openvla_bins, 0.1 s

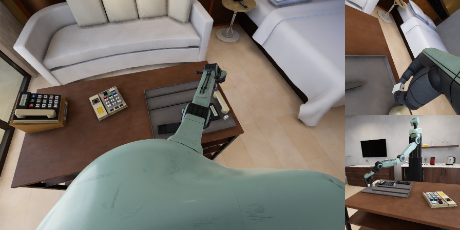R 302 -211 1027, 16 54 83, 59 -73 36, 6, tips 20 38 148, 21 74 150, 8 53 81, -13 49 72. Base. Head -20 60. Camera 1646, 0 -49 -87

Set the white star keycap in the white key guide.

123 122 116 127 126 125 0 128 128 128 128 128 128 128 128 127 128 128 126 128 128 128 128 128
